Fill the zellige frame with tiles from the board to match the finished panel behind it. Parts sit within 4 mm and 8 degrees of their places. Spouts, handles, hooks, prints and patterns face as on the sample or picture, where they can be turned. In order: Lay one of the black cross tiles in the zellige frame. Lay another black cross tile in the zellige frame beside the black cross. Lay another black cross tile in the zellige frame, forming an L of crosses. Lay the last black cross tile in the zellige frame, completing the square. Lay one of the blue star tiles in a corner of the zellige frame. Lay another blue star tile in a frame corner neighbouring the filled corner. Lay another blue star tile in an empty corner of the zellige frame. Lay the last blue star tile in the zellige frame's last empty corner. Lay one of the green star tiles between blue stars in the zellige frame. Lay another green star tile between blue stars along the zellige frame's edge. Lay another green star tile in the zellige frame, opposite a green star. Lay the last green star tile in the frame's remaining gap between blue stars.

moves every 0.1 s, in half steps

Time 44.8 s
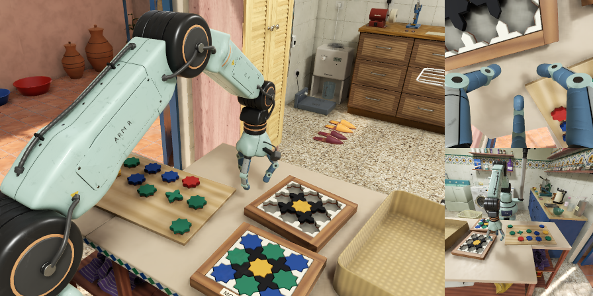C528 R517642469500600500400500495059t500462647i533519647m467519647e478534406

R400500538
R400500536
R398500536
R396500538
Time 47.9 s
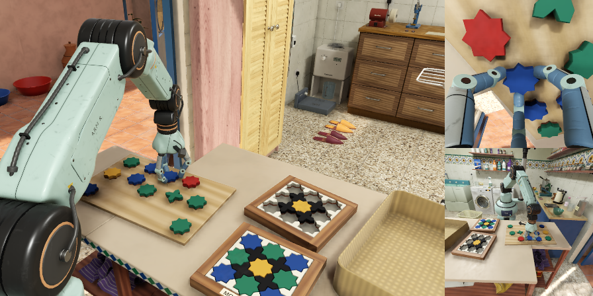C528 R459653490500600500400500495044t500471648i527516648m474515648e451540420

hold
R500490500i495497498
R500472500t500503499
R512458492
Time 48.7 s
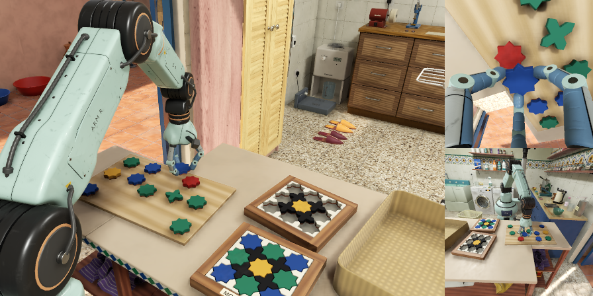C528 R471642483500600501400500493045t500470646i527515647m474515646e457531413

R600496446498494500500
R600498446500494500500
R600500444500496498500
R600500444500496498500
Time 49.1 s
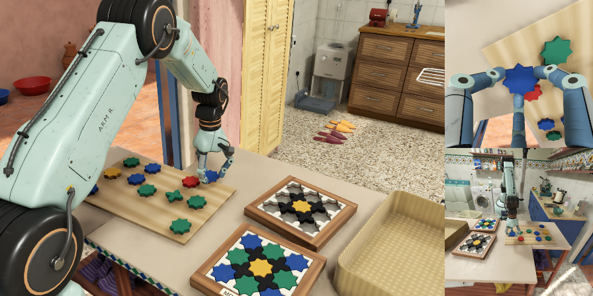C528 R493642472500600500401500489045t500470646i527515647m474515646e467528407

R600500446500496500500
R600500446500494500500
R600500444
R596500448500496498500
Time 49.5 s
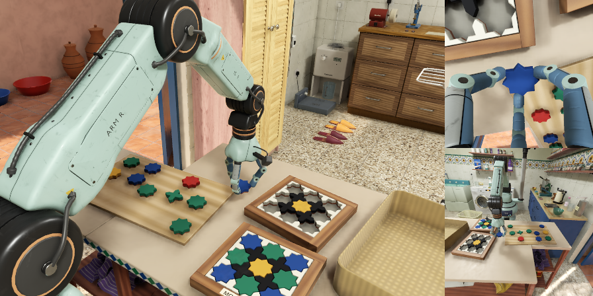C528 R515642460499600500401499485045t500470646i527515647m474515646e477528402

R590504450500494498500
R574510458
R552518470498498500500
R530518484
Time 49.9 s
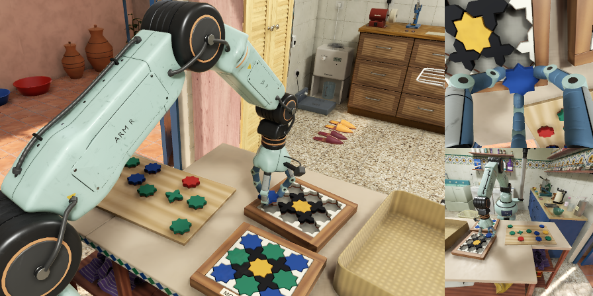C528 R531644451499600500402499482045t500470646i527515647m474515646e486531398

R512514494500498498500i495496498
R502510500
hold
hold
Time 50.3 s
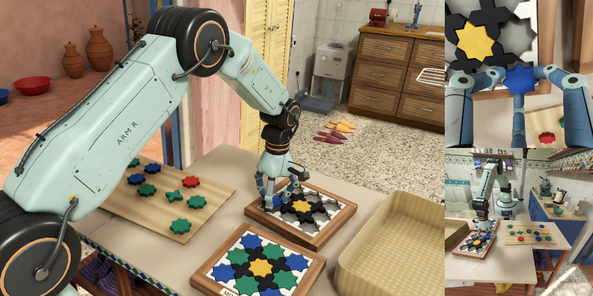C528 R532647450500600500402500482045t500470646i527515646m474515646e487532398

hold
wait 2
R498502498500502500500
R498506496
R498510498500502500500
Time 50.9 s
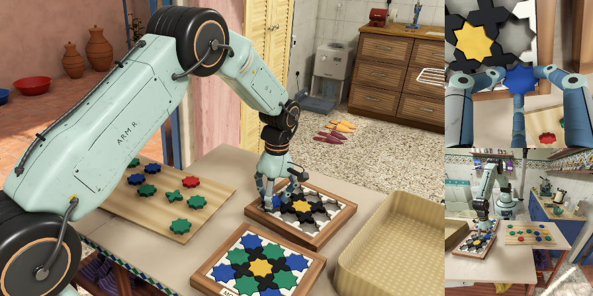C528 R532647450500600500402500482045t500470646i527515646m474515646e487532398

R500514498
R500510500
hold
hold
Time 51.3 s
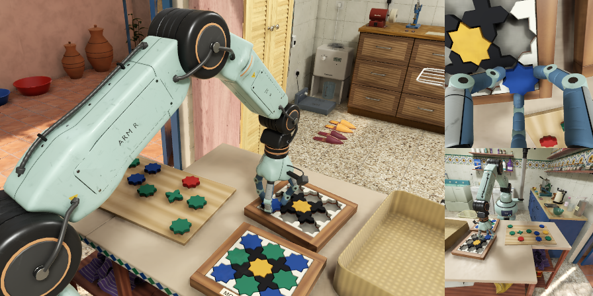C528 R532649450500600500401500483045t500470646i527515646m474515646e487533399

Rm503499500
Ri496497499m502500500
Rt500501500i499499500m501500500
Rt500499500i501501500m499500500
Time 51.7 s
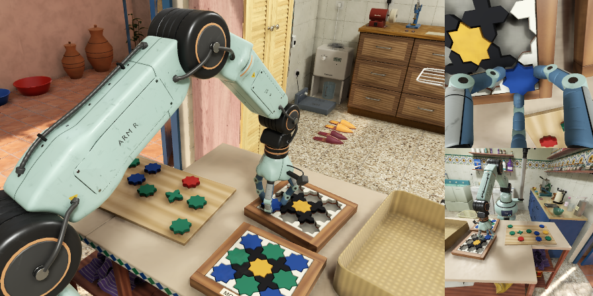C528 R532649450500600500401500483045t500470646i528515647m474515646e487533399

Rt500496500i503502500m497501500
Rt500495500i504502500m495503500
Rt500494500i505503500
Ri503502500m496503500
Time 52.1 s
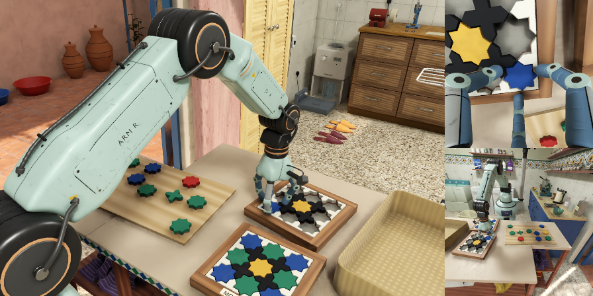C528 R532649450500600500401500483056t500464647i532518647m469518647e487533399

Ri501501500
R500496500
R500482500
R494468502
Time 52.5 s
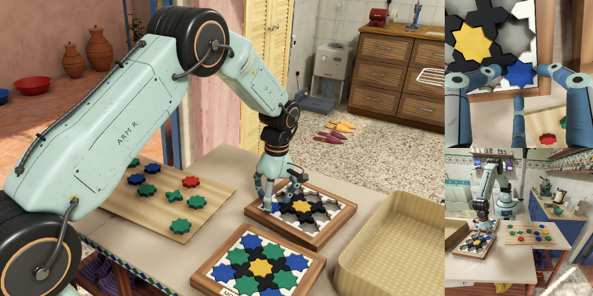C528 R532646450500600500401500483059t500463647i533518647m467519647e487532398

R468468512
R436476524
R412486534500502500500
R402494538
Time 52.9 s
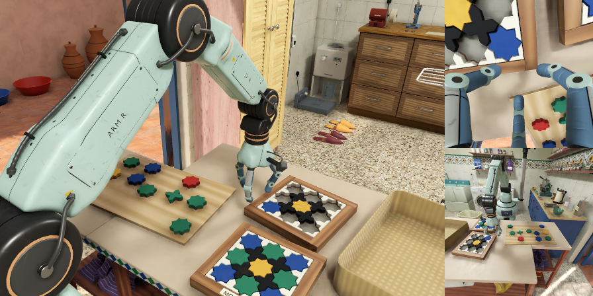C528 R520642454501600500401501483059t500463647i533518647m467519647e479527399

R398498540500502502500
R396500540
R398500538
R398500538500502500500
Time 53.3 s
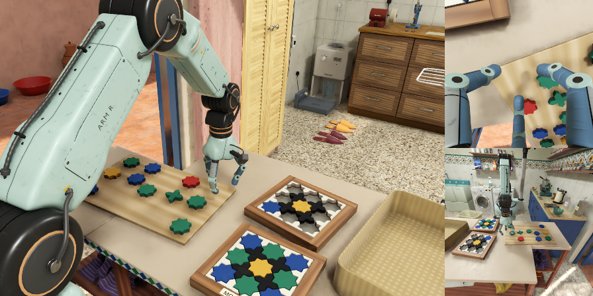C528 R495642463500600500401500484059t500463647i533518647m467519647e469524403

R398500538
R396500540500502502500
R398500540
R398500540
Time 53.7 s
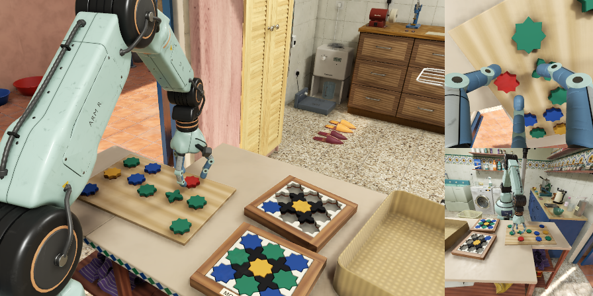C528 R473642472500600500401500486059t500463647i533518647m467519647e458524407

R398500538500502500500
R398502538
R396502540
R398502538500502502500
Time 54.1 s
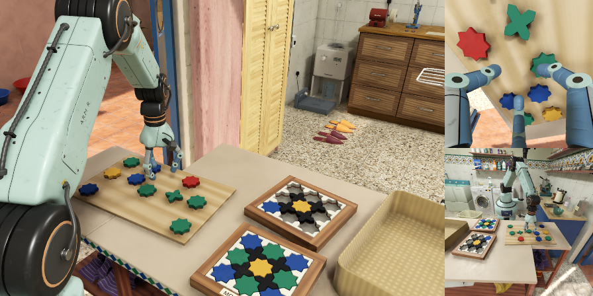C528 R451642480501600500401501487059t500463647i533518647m467519647e448526411

R406506536
R416512532
R440522522
R464528514
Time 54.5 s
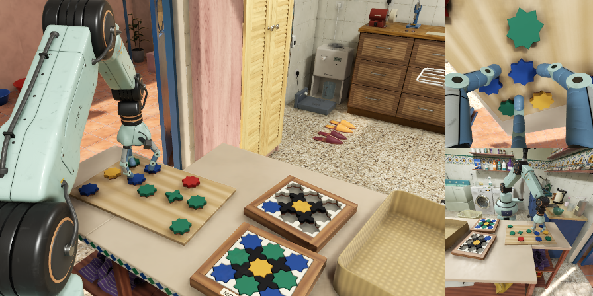C528 R435645486500600500401500488059t500463647i533518647m467519647e439531416

R484524506
R496514502
hold
R500502500500502500500
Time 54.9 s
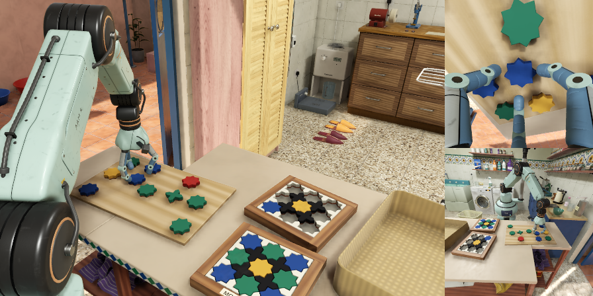C528 R434648486500600500401500488059t500463647i533518647m467519647e438534417

R500500500
R500500500500500500500
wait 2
R500504498
R500508498500498500500
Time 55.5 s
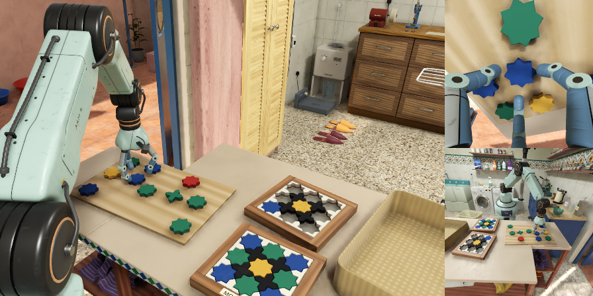C528 R434648486500600500401500488059t500463647i533518647m467519647e438534417

R500520498
R500528500
R500520500
R500508500
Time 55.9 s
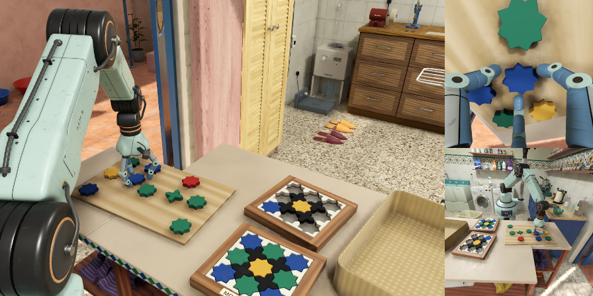C528 R434653486500600500401500487059t500463647i533518647m467519647e438536419

hold
hold
Rt500506500i494497500m505497500
Rt500512500i489494500m510494500
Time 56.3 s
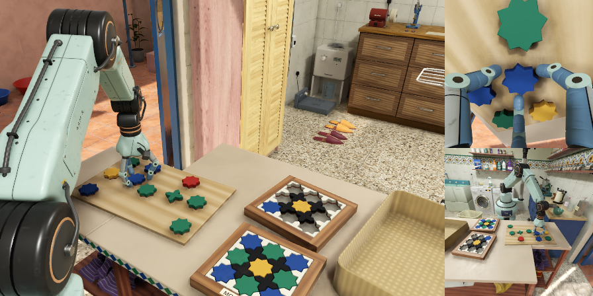C528 R434653486500600500401500487054t500466647i530517647m469518647e438536419

Rt500512500i489494500m510494500
Rt500505500i496498500m504497500
Rt500502498i495497497m503498498
Ri494496497m504498498
R500498500
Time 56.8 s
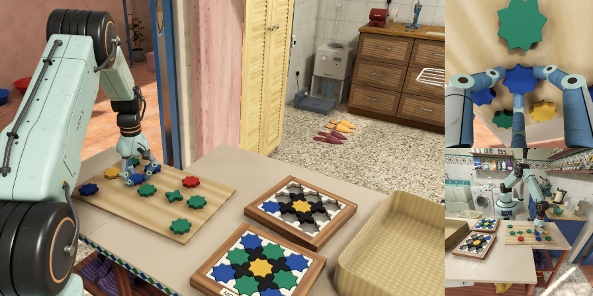C528 R434653486500600500401500487045t500470646i527515647m473515647e438536419

R500482500i495497498m504499498
R504464500
R526452496
R554450492
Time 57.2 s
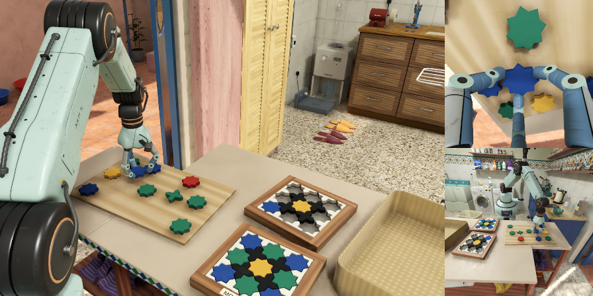C528 R437645485500600500401500487045t500470646i527515646m473515646e439532416

R584466490500498500500
R604486488
R612496487
R612498485
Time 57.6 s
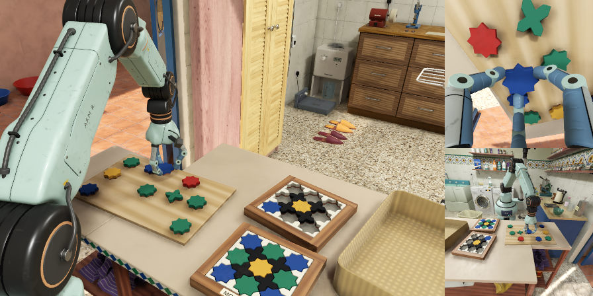C528 R460642483500600500401500486045t500470646i527515646m473515646e449529413

R612500485500498500500
R610500487
R612500485i496496498m504500499
R612500487500498498500
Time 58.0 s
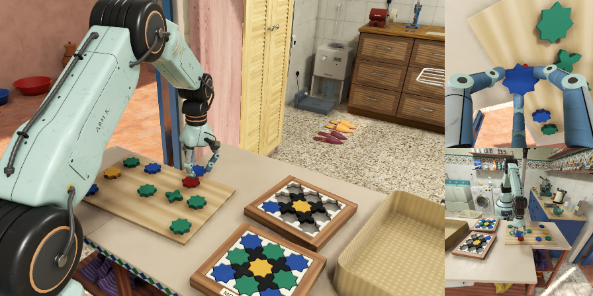C528 R484642480499600500401499485045t500470646i527515646m473515646e461531412

R610500487
R612500485
R612500485500498500500
R610500485
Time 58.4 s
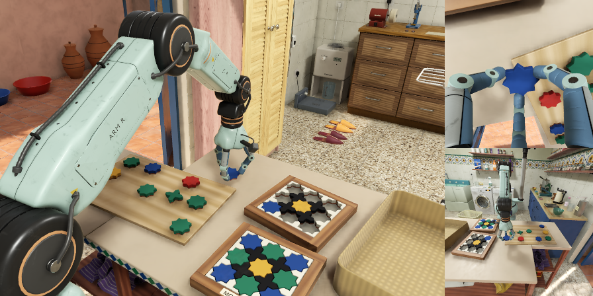C528 R508642477499600500401499484045t500470646i528515646m474516646e473536410

R610500485500498498500
R610500487
R610500487
R610500485500498498500
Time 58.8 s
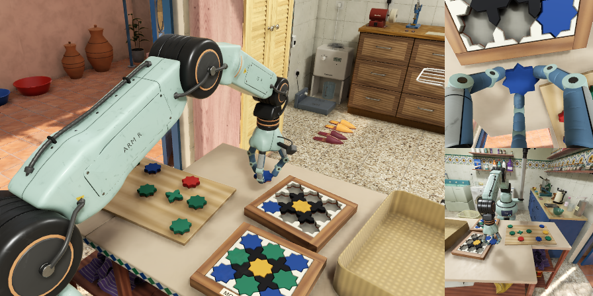C528 R532642474500600500401500483045t500470646i528515646m474516646e484545409

R604504484i494497499m502498500
R592508486502498500500
R568514492
R544518494
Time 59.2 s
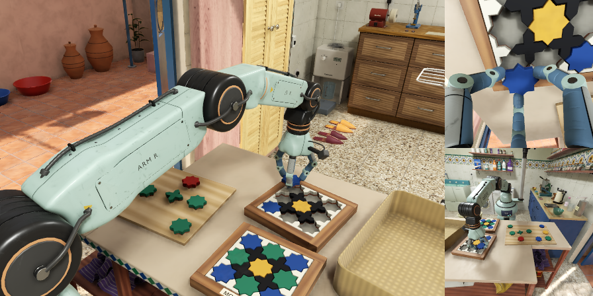C528 R548643472499600500402499482045t500470646i527515647m473515646e495560407

R522518498
R508512500
R500506500
hold
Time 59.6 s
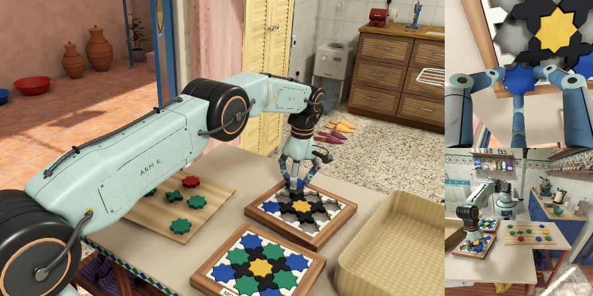C528 R551646471500600500402500482045t500470646i527515647m473515646e497565407

hold
Ri495496498m504500499
hold
hold
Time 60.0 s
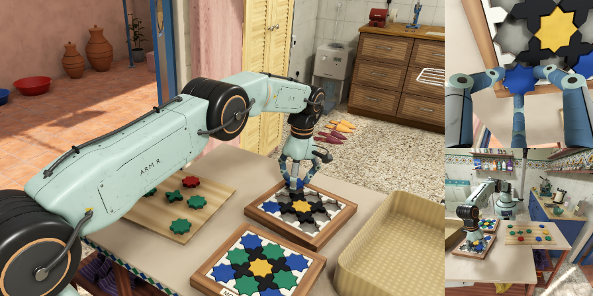C528 R551646471500600500402500482045t500470646i527515647m473515646e496564407

R502504502
R504508504
R504510502
R502510500
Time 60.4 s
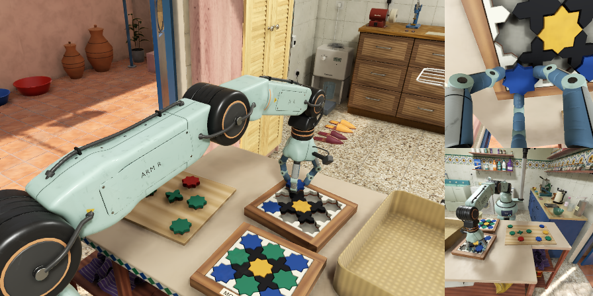C528 R552648472500600500402500482045t500470646i527515647m474515646e497567407

R500508500
R500506500
R500504500
hold
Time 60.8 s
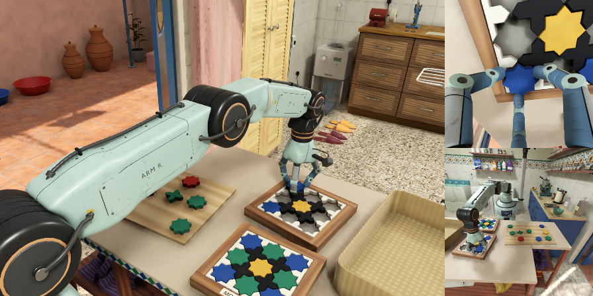C528 R552649472500600500402500482045t500470646i527515646m474515646e497568407

hold
Ri496498499m502499500
Rt500501500i499499500m501500500
Rt500499500i501501500m499501500
Rt500496500i503501500m497502500
Rt500495500i504502500m495503500
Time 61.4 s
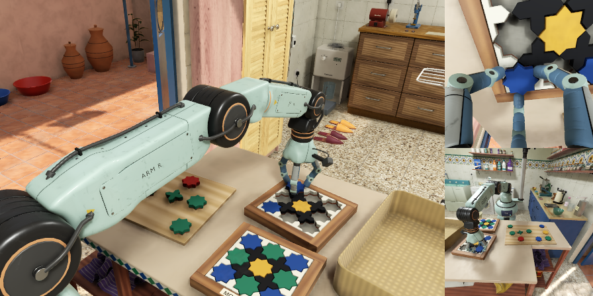C528 R552649472500600500402500482048t500468646i528516647m472516646e497568407

Ri504502500m496502500
hold
Rt500499500
R500498500i502501500
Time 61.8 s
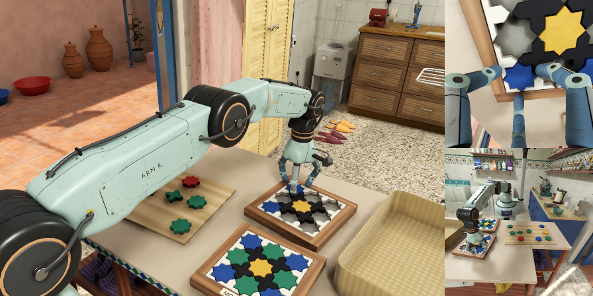C528 R552649472500600500402500482056t500464646i532517647m469518646e497568407

R500484500
R494468502t500499500i501501500
R468466508500502500500
R438474518t500499500m499501500
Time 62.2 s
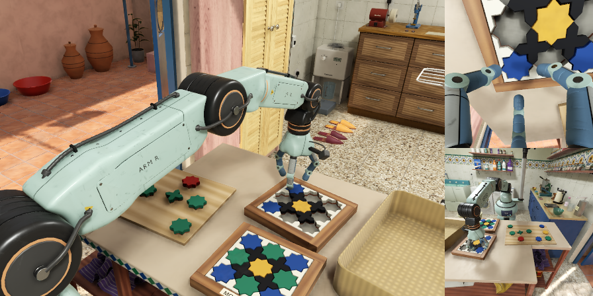C528 R548643473500600501402500483058t500463646i533518647m468518646e495562407

R414484526498502500500
R402494528
R398498528500502500500t500499500
R398498530
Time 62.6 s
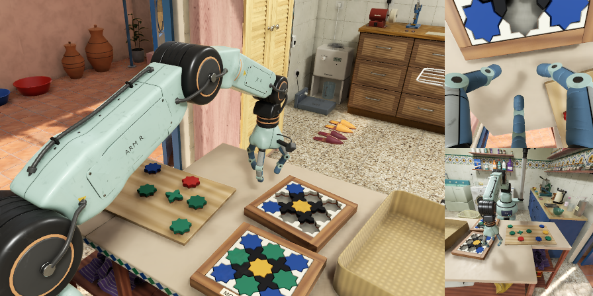C528 R526642479500600500401500484059t500463646i533518647m468519646e485549410

R396500530500502500500
R398502528
R398500528500502502500
R398500530500502502500
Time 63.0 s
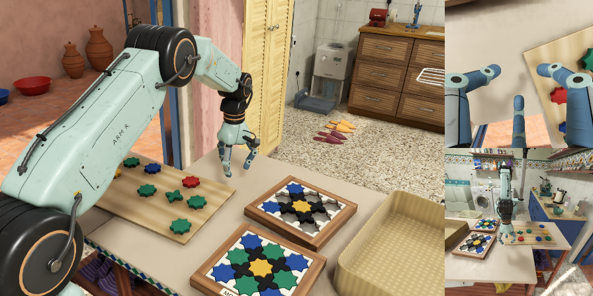C528 R504642485500600500401500485059t500462646i533518647m468519646e473542413

R396500530500502500500
R396500528500502500500
R398500528500502502500
R398500530500502502500
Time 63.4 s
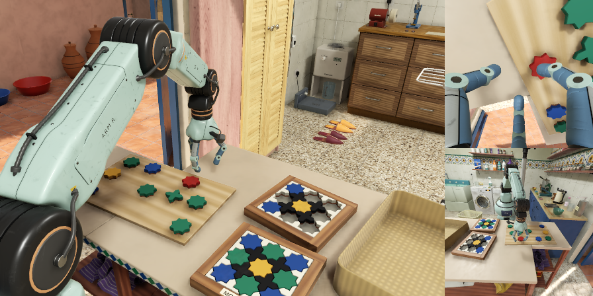C528 R482642491500600500401500487059t500462646i533518647m468519646e462539416

R398500528
R396500528500502500500
R396502528
R398502528500502502500
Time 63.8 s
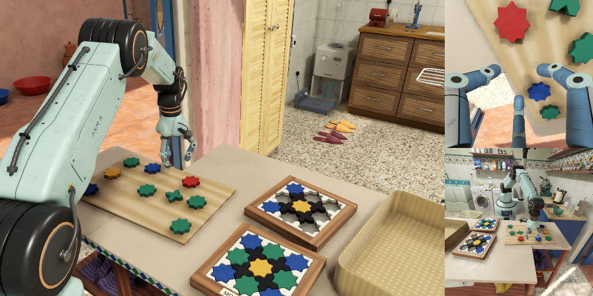C528 R462642496501600500401501488059t500462646i533518647m468519646e451540420

R406506528500502502500
R414514524500502500500
R440524516500502500500
R464528510
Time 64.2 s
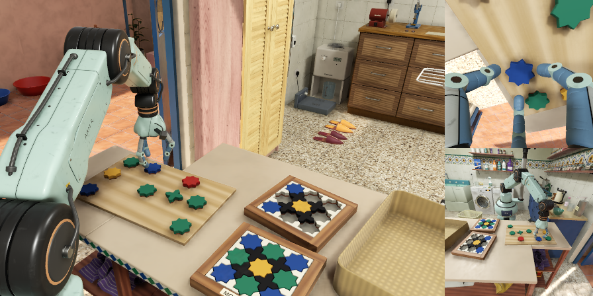C528 R444646501501600500401501490059t500462646i533518647m468519646e443545423

R484524504
R496512502
R502506500
hold
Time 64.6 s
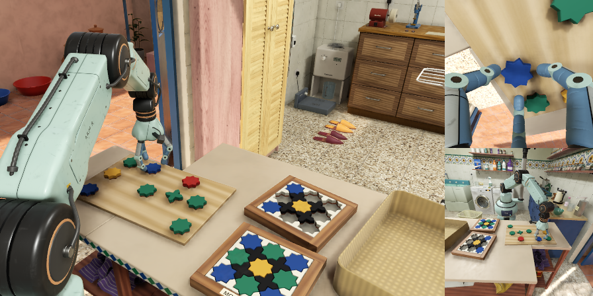C528 R442648501500600500401500490059t500462646i533518647m468519646e442547424

hold
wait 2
R500502500
R500506500
R500518500
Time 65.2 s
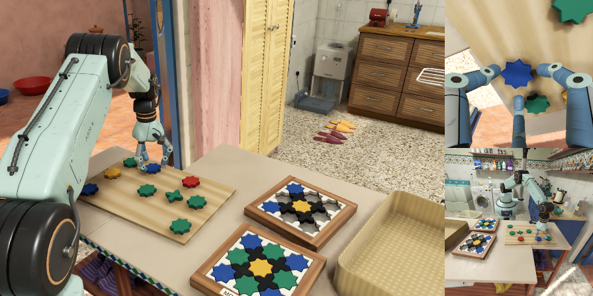C528 R442649501500600500401500490059t500462646i533518647m468519646e442547424

R500528500500502500500
R500522500
hold
hold
hold
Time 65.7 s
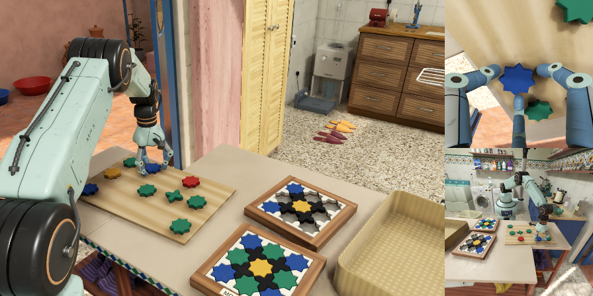C528 R442653501500600500400500490059t500462646i533518647m468519646e442550425

Rt500511500i489494500m510494500
hold
Rt500511500i489494500m510494500
Rt500500499i498499499m502499499
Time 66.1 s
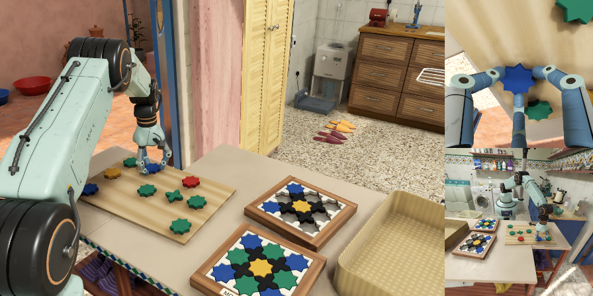C528 R442653501500600500400500490045t500469647i526515648m473516647e442550425

Rt500503498i495497497m505497497
hold
R500490500t500507499i494496498m506496498
R500472500
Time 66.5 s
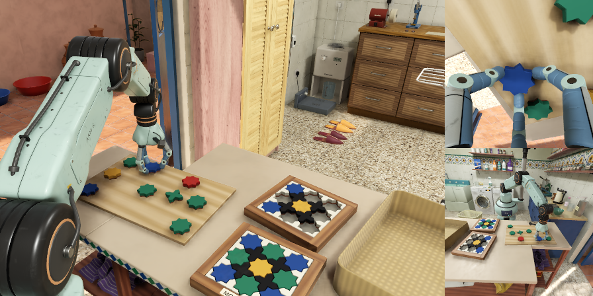C528 R442652501500600500400500490044t500469646i526515646m474515646e442549425

R512458492500502500500i495496499
R534450478500506500500i495495498
R560458462500508500500
R580476450500510500500
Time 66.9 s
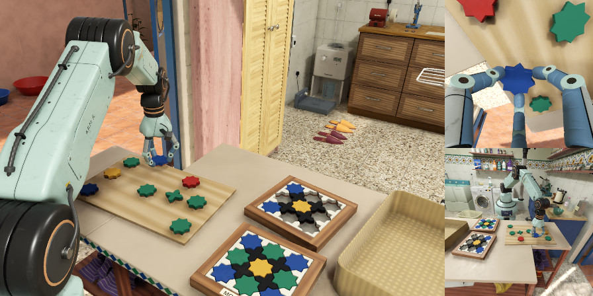C528 R452642495500600500400500495044t500469647i526515647m474515646e446540420

R592492442498510500500
R596498440498510500500
R596498438500510500500
R594498438500510500500
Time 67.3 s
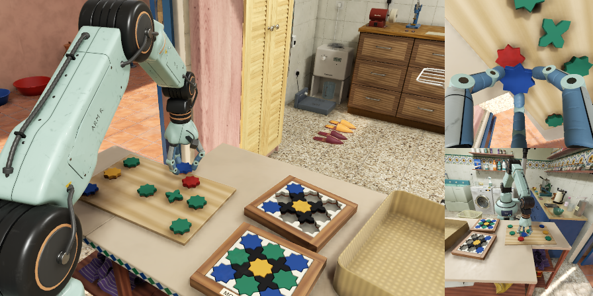C528 R470642484500600500400500502044t500469647i526515647m475515646e456531414

R594500438500510500500
R596500440498510498500
R596500440498510498500
R594498440500510500500t500506498m504496499
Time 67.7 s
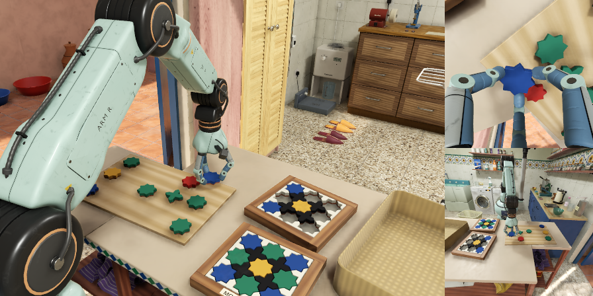C528 R490642471500600500400500509044t500469647i526515647m475515646e465527407

R594500438500510500500
R594500438500510498500
R594500438500510498500i496495499
R596498438498510500500
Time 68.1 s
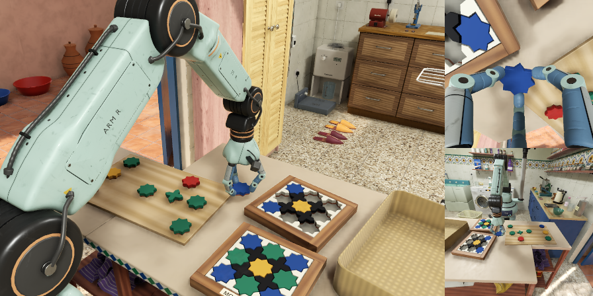C528 R513642456500600501402500518044t500469647i526515647m474515647e475525400

R594500438498510500500
R596500438500510498500
R596500438500510498500
R594500438500510500500
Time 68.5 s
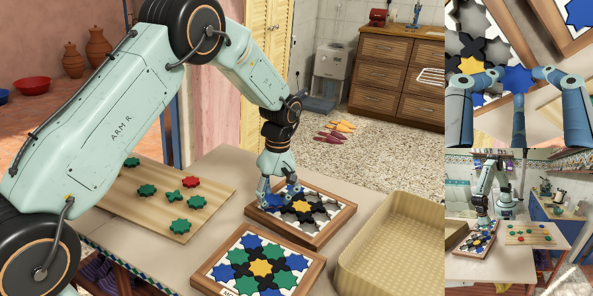C528 R534642443500600500403500525044t500469647i526515647m474515647e485526394

R592502440500510500500
R586502444498510498500
R570508454498510498500
R550516468500508500500
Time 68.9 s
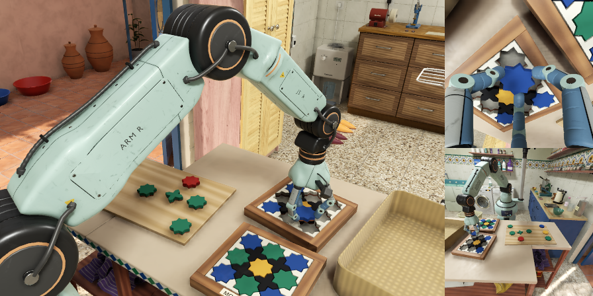C528 R550643433500600500405500531044t500469647i526515647m474515647e494530389

R528518482
R510516494
R502510500500500498500
Ri496495498m503495499
